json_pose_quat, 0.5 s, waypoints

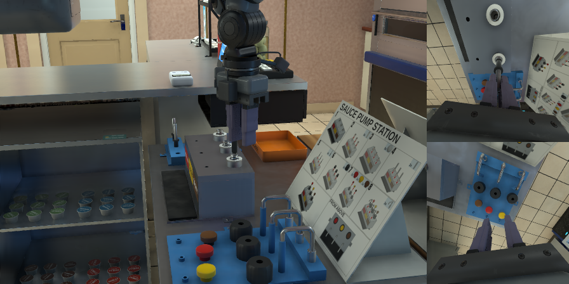R 415 -384 274, 0 0 -100, 49 -87 0, 29. L 455 -116 240, -5 -16 -99, 96 -27 0, 11. Base. Camera 217 -1286 561, 15 94 -31, 99 -16 -2
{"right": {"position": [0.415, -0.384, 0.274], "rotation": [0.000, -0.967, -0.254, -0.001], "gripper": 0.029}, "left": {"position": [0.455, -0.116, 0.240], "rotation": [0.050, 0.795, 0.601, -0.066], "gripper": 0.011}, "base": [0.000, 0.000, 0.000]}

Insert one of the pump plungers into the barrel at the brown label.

{"right": {"position": [0.415, -0.384, 0.273]}, "left": {"position": [0.454, -0.115, 0.203], "gripper": 0.007}}
